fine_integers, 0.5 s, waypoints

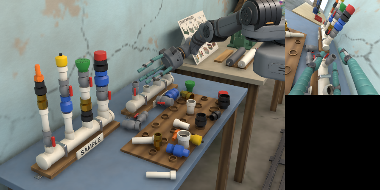R 645 61 940, 43 84 -34, 33 20 92, 56. Base. Camera -55 1245 1504, 46 -78 -43, -86 -51 0
64534,6120,94038,8167,23117,17128,5577,0,0,0

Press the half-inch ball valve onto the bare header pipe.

65628,7513,95729,8525,28937,11085,5578,1,10,1
